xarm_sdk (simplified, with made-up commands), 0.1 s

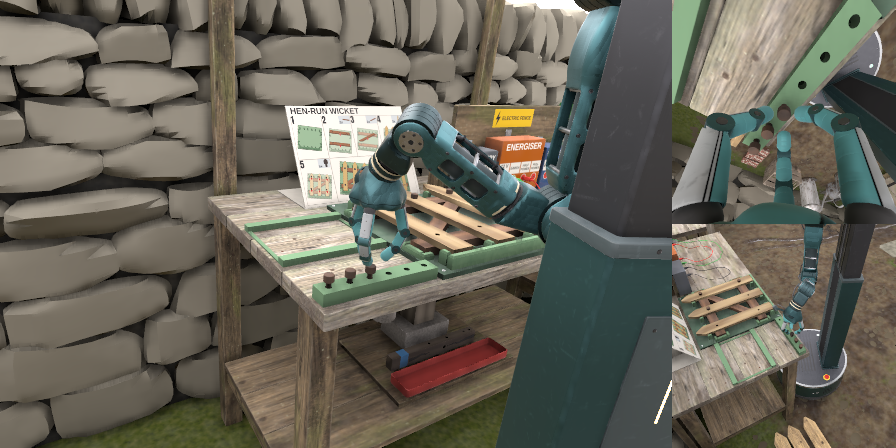R 195 264 63, 0 0 -100, -86 -51 0, 30, tips 0 -23 152, 20 12 152, -20 12 153. Base. Camera -528 431 388, 93 -13 -35, -11 -99 6
arm.set_servo_cartesian([194.6, 263.8, 63.4, -180.0, -0.1, -59.4])
arm.set_gripper_position(174)
arm.move_thumb(0.0, -23.4, 152.5)
arm.move_index(20.3, 11.7, 152.2)
arm.move_middle(-20.3, 11.7, 152.7)
base.move(0.0, 0.0, 0.0)

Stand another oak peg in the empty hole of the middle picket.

arm.set_servo_cartesian([194.3, 264.9, 58.8, -180.0, 0.0, -59.5])
arm.move_thumb(0.0, -23.5, 152.5)
arm.move_index(20.1, 11.5, 152.3)
arm.move_middle(-20.0, 11.5, 152.7)
base.move(0.2, 0.0, 0.0)
